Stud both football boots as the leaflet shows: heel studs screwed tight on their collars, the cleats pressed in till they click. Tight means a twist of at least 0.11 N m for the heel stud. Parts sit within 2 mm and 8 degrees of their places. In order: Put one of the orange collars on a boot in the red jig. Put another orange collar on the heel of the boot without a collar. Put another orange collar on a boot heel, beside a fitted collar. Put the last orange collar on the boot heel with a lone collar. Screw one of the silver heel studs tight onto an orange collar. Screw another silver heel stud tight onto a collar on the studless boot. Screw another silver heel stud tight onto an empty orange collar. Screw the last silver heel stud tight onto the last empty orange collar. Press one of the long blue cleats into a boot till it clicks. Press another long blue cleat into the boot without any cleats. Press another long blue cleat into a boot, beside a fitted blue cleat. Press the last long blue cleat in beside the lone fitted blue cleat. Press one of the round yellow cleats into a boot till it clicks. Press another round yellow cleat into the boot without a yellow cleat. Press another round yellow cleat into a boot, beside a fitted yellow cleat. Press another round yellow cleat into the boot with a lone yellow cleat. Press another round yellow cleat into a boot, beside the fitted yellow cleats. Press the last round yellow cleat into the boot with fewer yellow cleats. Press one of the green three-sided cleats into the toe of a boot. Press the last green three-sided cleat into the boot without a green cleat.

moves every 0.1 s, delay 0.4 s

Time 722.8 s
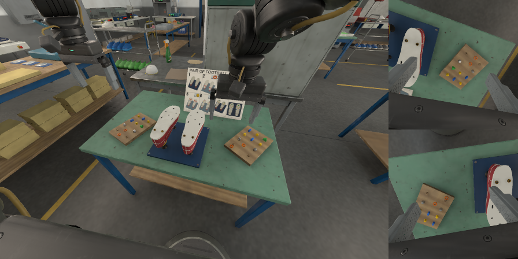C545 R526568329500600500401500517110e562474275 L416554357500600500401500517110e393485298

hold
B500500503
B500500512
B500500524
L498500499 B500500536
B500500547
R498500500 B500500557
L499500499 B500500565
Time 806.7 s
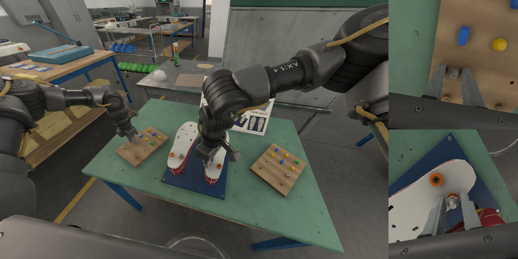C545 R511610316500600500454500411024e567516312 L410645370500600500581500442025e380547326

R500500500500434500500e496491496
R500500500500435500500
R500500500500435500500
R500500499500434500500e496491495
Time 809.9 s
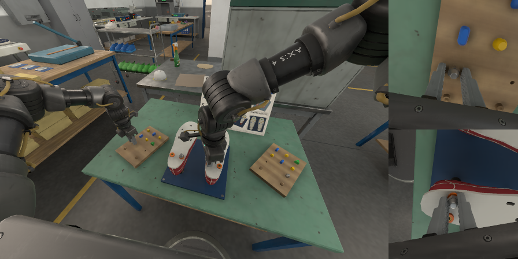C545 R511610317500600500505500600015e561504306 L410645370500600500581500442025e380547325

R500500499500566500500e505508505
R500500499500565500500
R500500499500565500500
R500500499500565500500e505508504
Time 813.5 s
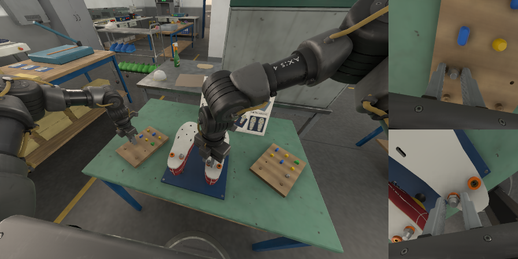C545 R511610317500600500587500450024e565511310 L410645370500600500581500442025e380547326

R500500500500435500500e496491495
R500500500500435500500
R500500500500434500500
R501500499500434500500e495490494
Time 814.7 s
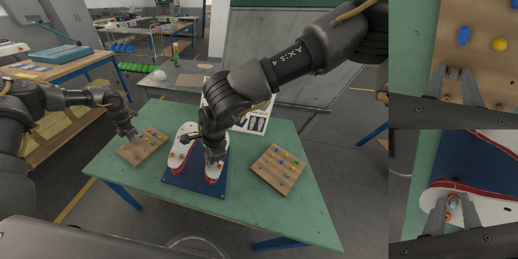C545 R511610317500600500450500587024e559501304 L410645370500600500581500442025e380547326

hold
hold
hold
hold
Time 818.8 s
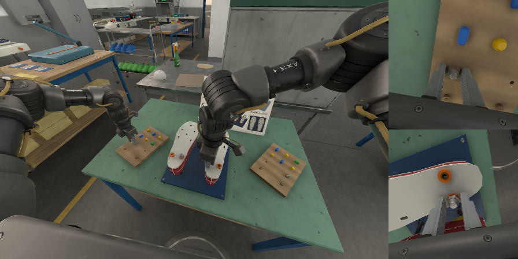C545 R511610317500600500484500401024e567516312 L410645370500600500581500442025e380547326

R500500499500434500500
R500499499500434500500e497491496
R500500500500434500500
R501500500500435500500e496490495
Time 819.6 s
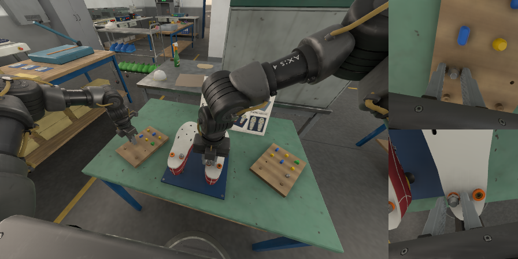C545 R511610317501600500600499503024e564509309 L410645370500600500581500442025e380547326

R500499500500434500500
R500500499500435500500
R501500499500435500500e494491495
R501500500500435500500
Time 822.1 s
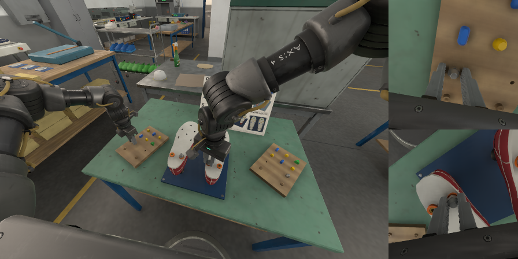C545 R511610317500600500431500572015e558501304 L410645370500600500581499442025e380547325

R500500499500565501500
R500500499500566500500
R500500499500566500500e506508505
R500500499500566500500
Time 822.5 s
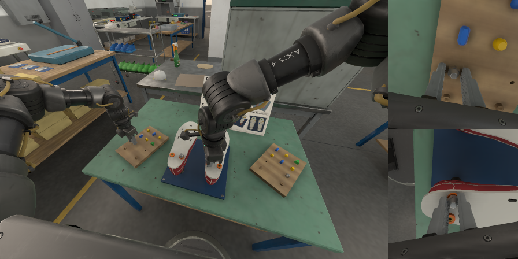C545 R511610317500600500511500599015e561504306 L410645370500600500581500442025e380547325

R500500499500566500500
R500500499500566500500e505508505
R500500499500566500500
R500500499500566500500
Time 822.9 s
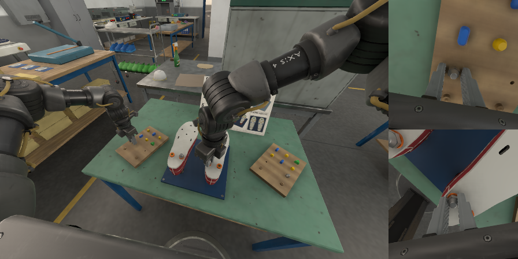C545 R511610317500600500583500556015e563507308 L410645370500600500581500442025e380547325

R500500499500565500500e505508504
R500500499500565500500
R500500499500565500500
R500500499500566500500e504508504
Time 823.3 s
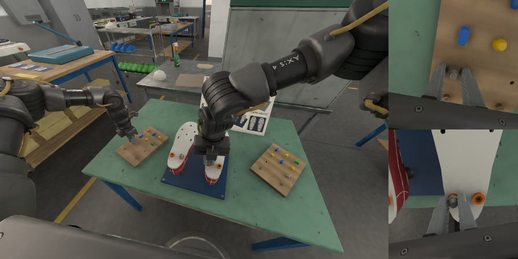C545 R511611317500600500596500471015e565511310 L410645370500600500581500442025e380547326

R500500499500565500500
R500500499500565500500
R500500499500565500500e503508503
R500500499500566500500
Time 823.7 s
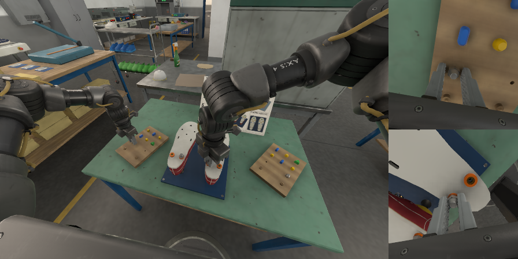C545 R511611316500600500540500408015e566514311 L410645370500600500581500442025e380547325

R500500499500564500510
R500500500500547500509
R500500500500523500500
hold
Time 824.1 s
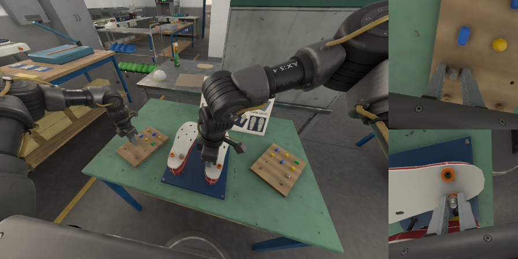C545 R511610316500600500456500410015e567517312 L410645370500600500581500442025e380547325

R500499499500499500500
R500499500500480500500e498494498
R500500500500457500500
R500500500500440500500
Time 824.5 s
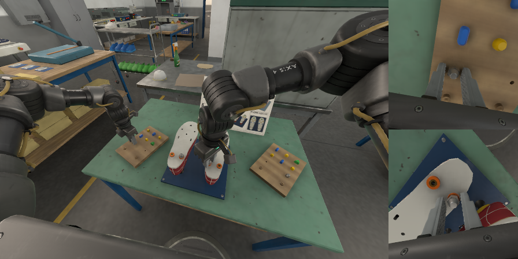C545 R511610317500600500423500436024e568519313 L410645370500600500581500442025e380547326

R500500499500435500500e497491496
R500499500500434500500
R500500500500434500500
R500500500500435500500e497491496
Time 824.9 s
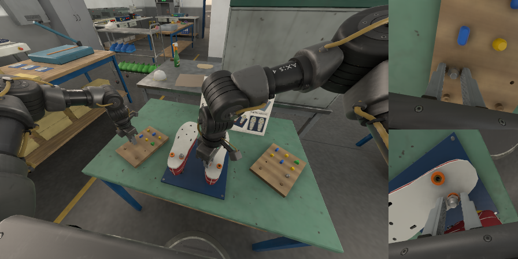C545 R511611317500600500460500408024e567517313 L410645370500600500581500442025e380547326

R501500500500435500500
R500500500500434500500
R500500499500435501500e497490495
R500500500500435501500
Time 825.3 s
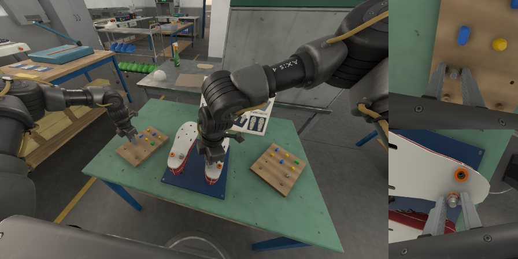C545 R511611317500600500544500410024e566514311 L410645370500600500581500442025e380547326

R500499500500435500500
R500499500500435500500
R500499500500434500500e495491495
R500500500500434500500
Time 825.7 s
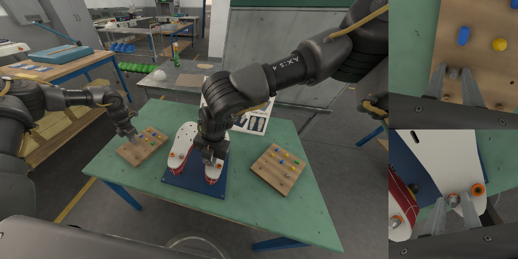C545 R511611317500600500597500477024e565510309 L410645370500600500581500442025e380547326

R500500500500434500500
R500500499500434500500e495491495
R501500499500434501500
R501500500500434501500e495490494
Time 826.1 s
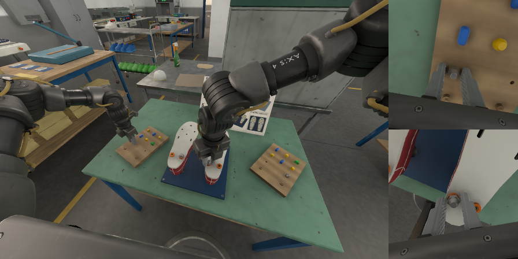C545 R511610317500600500581500559024e562507308 L410645370500600500581500442025e380547326

R500500500500434500500
R500500500500435500500
R500499500500434500500
R500500500500435500500e494492494
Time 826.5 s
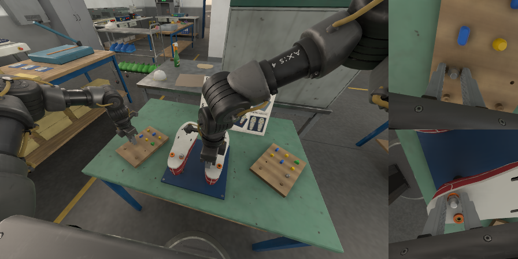C545 R511611317500600500506500600024e561504306 L410645370500600500581500442025e380547326

R500500500500436500476
R500500500500454500500
R500499500500477500500
hold
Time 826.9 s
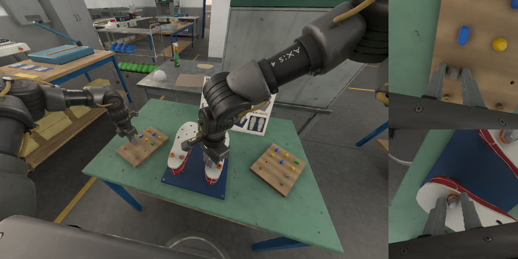C545 R511611317500600500427500569024e558501304 L410645370500600500581500442025e380547326

R500499500500501500500
R500499500500519500500
R500499500500541500500e504503502
R500499500500556500500
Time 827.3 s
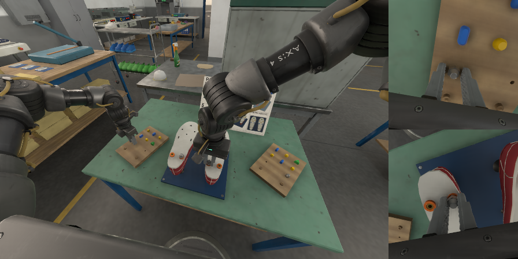C545 R511611316500600500406500534015e557500303 L410645370500600500581500442025e380547326

R500500500500561500500
R500499500500561500500e506507505
R500499500500561500500
R500499500500562500500
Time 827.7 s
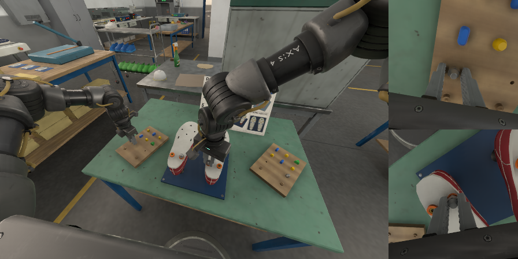C545 R511610316500600500429500570015e558501304 L410645370500600500581500442025e380547325

R501499500500562500500e507507505
R501499499500562500500
R501500499500561500500
R500499499500561500500e504506504
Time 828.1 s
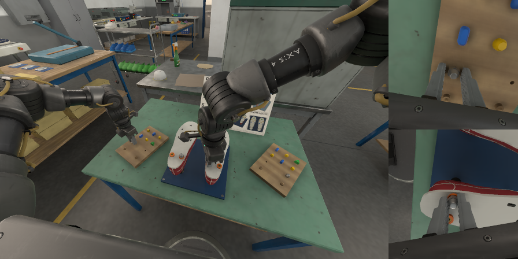C545 R511611317500600500502500600015e561504306 L410645370500600500581500442025e380547326

R500499499500561500500
R500499499500562500500
R500499499500561500500e504507503
R500500499500561500500
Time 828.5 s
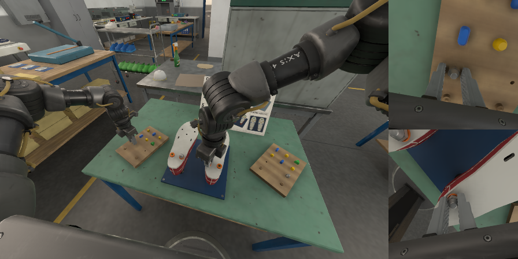C545 R511611317500600500574500567015e563507308 L410645370500600500581499442025e380547325

R500500499500561500500
R500499499500561500500e503507504
R500499499500561500500
R500499499500562500500
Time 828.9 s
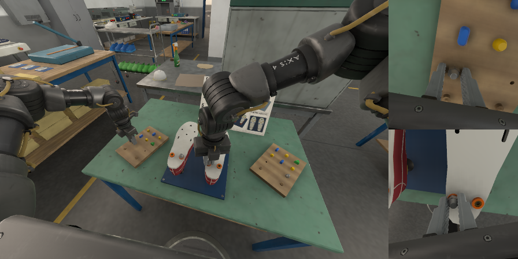C545 R511611317500600500600500491015e564510309 L410645370500600500581500442025e380547325

R499499499500561500500e503507503
R499499499500551500500
R499499499500536500500
R499499499500521500500
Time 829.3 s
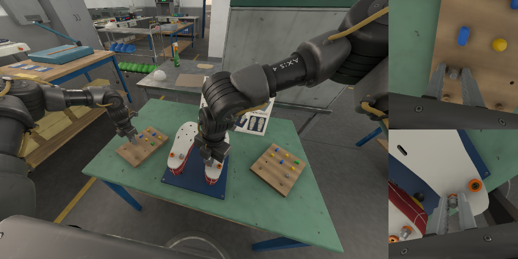C545 R511611317500600500562500422015e566513311 L410645370500600500581500442025e380547325

hold
hold
hold
R499499499500500501510 L500499499500501500475
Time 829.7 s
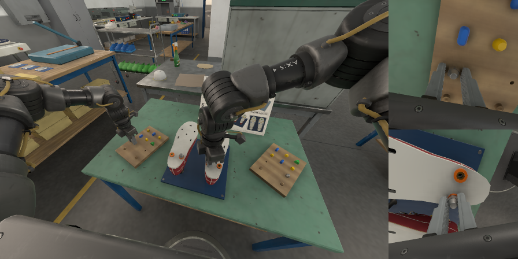C545 R511611317500600500515500401015e566515312 L410645370500600500581500442025e380547325

hold
hold
R500500500 L500500500
R501498500 L500498500
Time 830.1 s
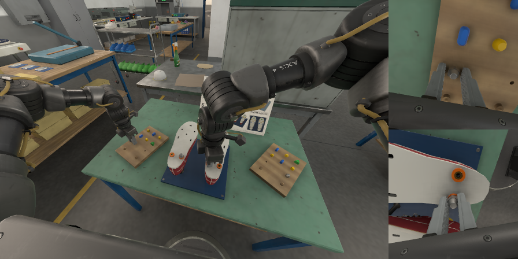C545 R511611317500600500513500401015e566515312 L410645370500600500581500441025e380547325

R501492500 L500493500
R503484500 L501484500
R509476500500499500500 L502474499
R520477500500497500500 L506466496500496500500
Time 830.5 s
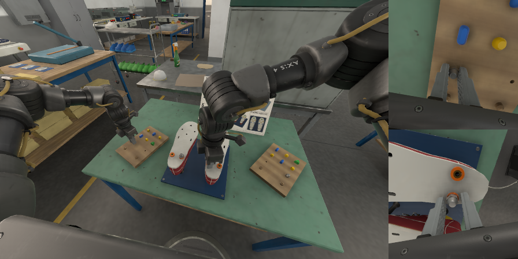C545 R511610316500600500513500401025e567515312 L410645370500600500581500441015e380547326

R537486501500495500500e535487488 L514461491500489500500
R551499501500493500500e545495489 L522460485500480501500
R558508502500491500500 L529462481500470501500e504478498
R558512501500490500500 L533466479499462500500e507476499
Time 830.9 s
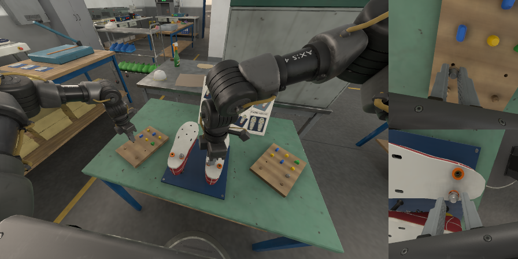C545 R514603317500600500514500401025e572510309 L411636370501600500581499442015e379542324

R557515501500489499500 L536470477499455500500e513472501
R556517502500489499500 L537473475499450500500e515473502
R555518502500488499500 L538475475500446500500e517473502
R555520501500488500500 L538477474499444499500e518475502
